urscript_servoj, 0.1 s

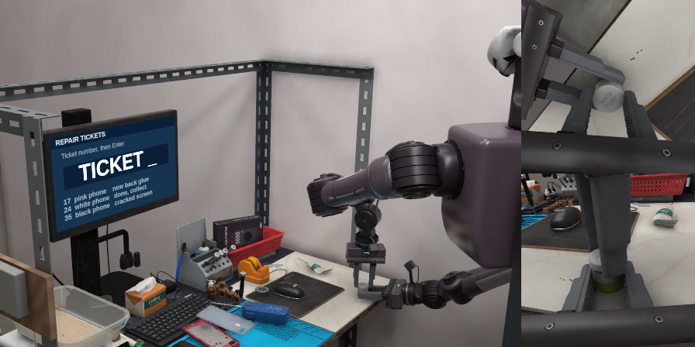R joints 28 3 -67 45 0 27 -154, 536 160 19, 50 85 -16, 86 -50 0, 31. L joints 62 26 -78 64 -77 -22 113, 536 162 49, 0 1 -100, 17 99 1, 33. Torso joints 774. Camera -1103 719 850, 95 -14 -26, -14 -99 2
servoj([0.4802, 0.0559, -1.1660, 0.7822, -0.0058, 0.4638, -2.6822]) # right
rq_move(184) # right
servoj([1.0784, 0.4545, -1.3652, 1.1208, -1.3474, -0.3887, 1.9785]) # left
rq_move(178) # left
set_torso([0.774])

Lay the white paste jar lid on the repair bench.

servoj([0.4796, 0.0553, -1.1667, 0.7834, -0.0053, 0.4653, -2.6832]) # right
rq_move(255) # right
servoj([1.0497, 0.4441, -1.3023, 1.1031, -1.3732, -0.4288, 2.3906]) # left
rq_move(255) # left
set_torso([0.773])
